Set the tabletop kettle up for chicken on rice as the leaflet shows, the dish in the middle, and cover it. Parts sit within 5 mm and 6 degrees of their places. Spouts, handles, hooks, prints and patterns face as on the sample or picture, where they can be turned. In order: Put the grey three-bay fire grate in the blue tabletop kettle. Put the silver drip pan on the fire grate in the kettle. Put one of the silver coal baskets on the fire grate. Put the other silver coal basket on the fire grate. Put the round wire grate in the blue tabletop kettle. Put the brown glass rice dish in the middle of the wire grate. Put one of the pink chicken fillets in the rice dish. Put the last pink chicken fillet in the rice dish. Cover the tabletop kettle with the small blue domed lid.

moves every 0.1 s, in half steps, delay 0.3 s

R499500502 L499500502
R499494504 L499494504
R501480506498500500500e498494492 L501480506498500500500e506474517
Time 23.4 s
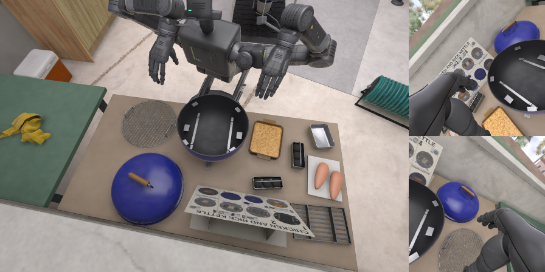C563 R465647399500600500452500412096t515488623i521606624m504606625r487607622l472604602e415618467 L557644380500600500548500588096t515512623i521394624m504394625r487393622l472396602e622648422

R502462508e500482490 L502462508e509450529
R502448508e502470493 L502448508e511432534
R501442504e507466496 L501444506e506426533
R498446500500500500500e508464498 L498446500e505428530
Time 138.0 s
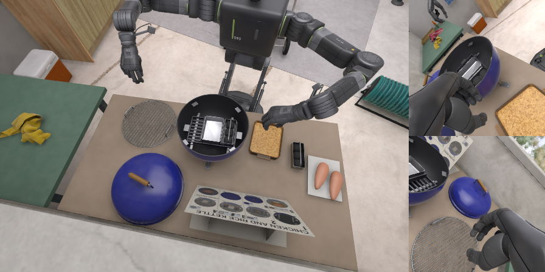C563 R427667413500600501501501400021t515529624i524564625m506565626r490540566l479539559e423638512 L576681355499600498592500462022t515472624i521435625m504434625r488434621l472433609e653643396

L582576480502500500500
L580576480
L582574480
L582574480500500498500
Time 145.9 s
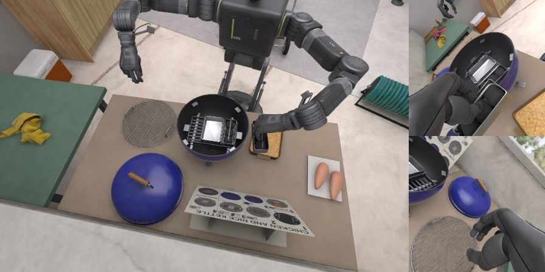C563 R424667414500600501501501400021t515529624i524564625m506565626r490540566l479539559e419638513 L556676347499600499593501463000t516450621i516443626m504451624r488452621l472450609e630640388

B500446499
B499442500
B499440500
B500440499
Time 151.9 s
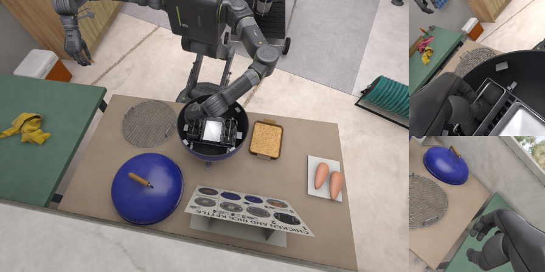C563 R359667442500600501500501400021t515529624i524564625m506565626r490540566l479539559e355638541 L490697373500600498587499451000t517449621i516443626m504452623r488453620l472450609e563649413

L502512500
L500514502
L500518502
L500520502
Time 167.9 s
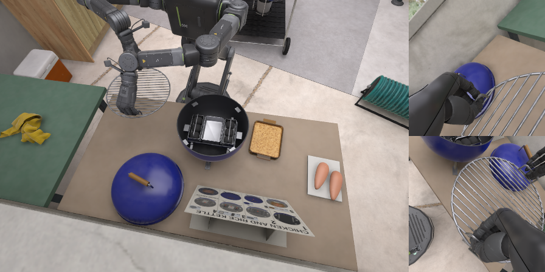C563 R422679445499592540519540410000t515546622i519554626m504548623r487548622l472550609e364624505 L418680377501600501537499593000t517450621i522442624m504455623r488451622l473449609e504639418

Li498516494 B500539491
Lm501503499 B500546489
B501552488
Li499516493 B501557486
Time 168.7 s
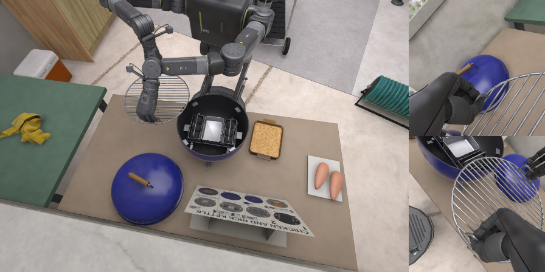C563 R455679433501592540513540409000t515546622i519554626m504548623r487548622l472550609e398624498 L446680365501600501543499590000t517450621i521442625m505455624r488451622l473449609e533639402

Lm500504497 B501571484
Ri500479491 B501569484
B501569483
Rl501499500 B501566484
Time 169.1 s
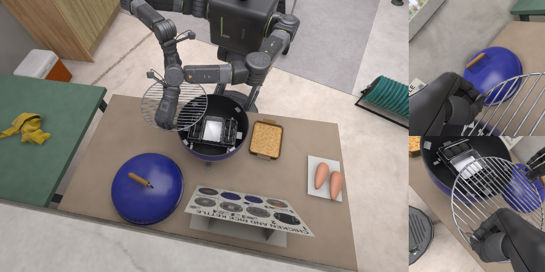C563 R476679424503592540509540409000t515546622i519554626m504548623r487548622l472550609e425624491 L464680356501600501547499588000t517450621i521442625m505455623r488451622l473449609e554639388

Rt503524487 B501563485
B500558487
Rl501498499 B500554487
R501498504 Lm500503498 B500548489
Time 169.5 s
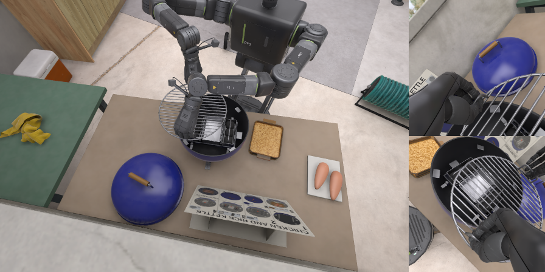C563 R498679413505592540504540408000t516546622i522553626m504547623r487548622l472550609e450624482 L483680346501600501551499586000t517450621i521442625m505455623r488451622l473449609e575639374

Ri497479490 Li499516493 B500541490
B500535492
B501527493
B500519495
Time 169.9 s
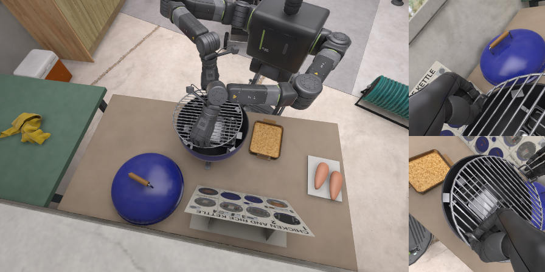C563 R516679404506592540501540408000t516546622i522553626m504547623r487548621l472549609e469624475 L498680337501600501554499584000t517450621i521442625m504455623r488451622l473449609e590639362

B500511497
Rl502499500
hold
hold
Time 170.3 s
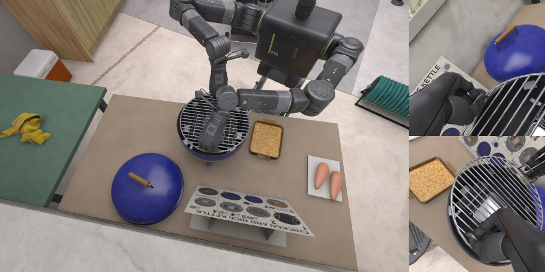C563 R521679401507592540500540408000t516546622i521553626m504547623r487548621l472549609e477624472 L503680334501600501556499583000t517450621i521442625m504455623r488451622l473449609e595639358

Rl501498499 Lm500503499
hold
hold
Li499517493
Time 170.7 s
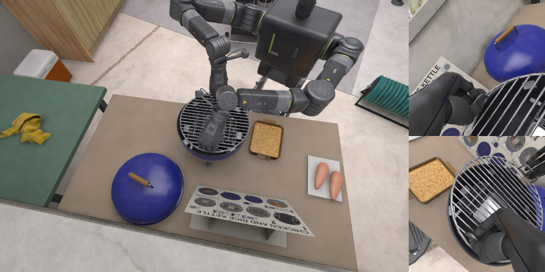C563 R521679401507592540500540408000t516546622i521553626m504547623r487548621l473550609e476624472 L502680335501600501556499583000t517450621i521442625m504455623r488451622l473449609e595639358

hold
hold
R491506506500500500500 L494504508
R481516513500498500500 L486514512500498500500
R482530513 L486530512t502480489
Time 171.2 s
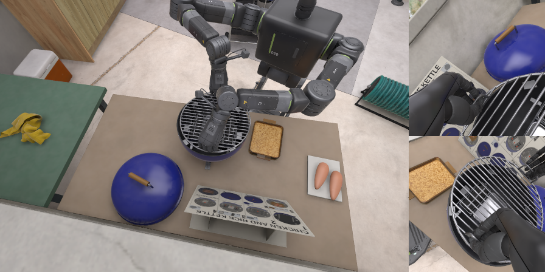C563 R521679401507592540500540408000t516546622i521553626m504547623r487548621l472549609e476624472 L502680335501600501555499583000t517450621i523442625m504456623r488451622l473449609e595639358

R493536506 L496538507
R502536501 L502536501
R504528499 L504528499r500501500
R502524501 L502522501i497518492
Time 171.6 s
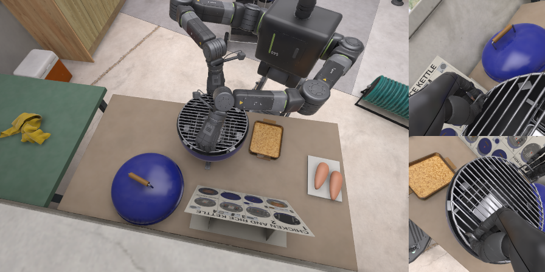C563 R517685403507591540501540408000t516546622i521553626m504547623r487548621l472549609e475628475 L500686337501600501555498584000t517449621i523442625m504456623r488451622l473449609e593642359

R502522501 L502522501
R502522501t504524487 L502522501
R504520501i498478490 L504520499
R502512501
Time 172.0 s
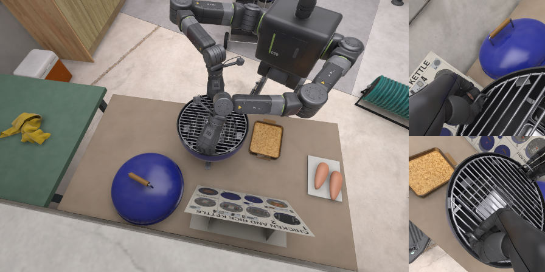C563 R517691403507591540501540408000t516546622i521553626m504547623r487548621l472549609e475631474 L500692336501600501555498584000t516449621i521442625m504456623r488451622l473449609e593645359

Rt503524487 Lm501504497
L502500501i499517493
hold
hold
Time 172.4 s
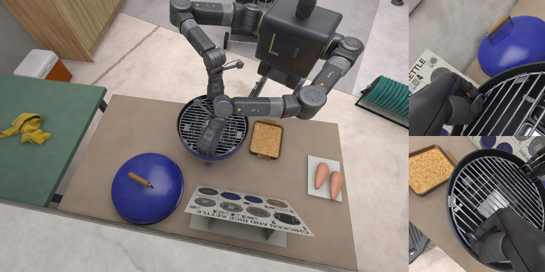C563 R518694403507592540501540408000t516546622i520553626m504547623r487548621l472549609e474632474 L500695336501600501555499584000t516449621i521442625m504456623r488452622l473449609e593647359

R502502501t502513495i500489496m500498499r500499500l501500500 L502500501t501490495i500509497m500502499
Rt501500500i500499500m500500501r500501500l501500500 Lt500501500i501500500m500501500
Rt500499500i500501500m500501500l500501500 Lm500499500r500499500l500499500
Rt500499500i499501500m500502500r500502500l499502500 Lt500502500i500499500m500498500r500498500l500498500
Rt499499499i499504500m500503499r500503500l500501499 Lt499504500i500498499m500495500r500495500l500495500
Rt499498500i499503500m500504500r500503500l500503500 Lt499514502i500492500m499481504r500488500l500489500
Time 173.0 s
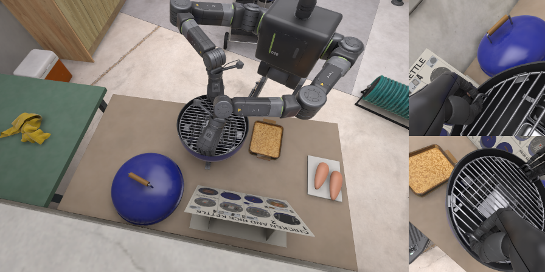C563 R517694403507592540501540408000t516544623i521556627m504547624r487548621l473550609e474632474 L500695336501600501555499584000t517450621i521440625m504456623r488451622l473449609e593647359

Rt499489501i500508498m500507501r500513500l500510500 Lt498518503i500491500m499484503r500483501l500486500
Rt499482501i501515497m500511501r500511500l500514501 Lt498517503i500494500m500489501r499485501l500490500
Rt500485501i501511498m500513502 Lt499510502i500499500m500489501r500488501l500493500
Rt500484502i501506499r500507500l500508500 Li500502500m500487501r500490501l500497500
